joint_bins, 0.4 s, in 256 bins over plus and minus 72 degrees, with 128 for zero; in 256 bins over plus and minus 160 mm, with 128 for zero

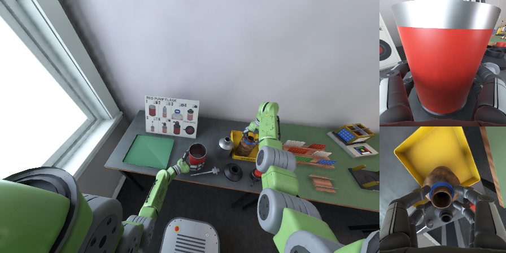R joints 11 41 26 27 141 116 -110, 655 -307 170, -1 0 -100, -49 -87 0, 44, tips 19 -31 146, 18 29 146, -18 29 146, -18 -29 146. L joints 1 -7 6 65 121 -56 -15, 526 29 57, 71 -69 -13, -70 -71 0, 103, tips 18 61 147, 18 -59 147, -18 -58 147, -18 60 147. Torso joints 769. Base. Camera 111 12 853, 65 11 -75, 16 -99 0

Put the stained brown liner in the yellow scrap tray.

125 122 142 130 120 141 123 97 128 131 128 128 125 128 128 126 128 128 131 128 128 128 128 128 128 128 128 178 128 128 128 128 128 128 128 128 128 128 128 128 128 128 128 128
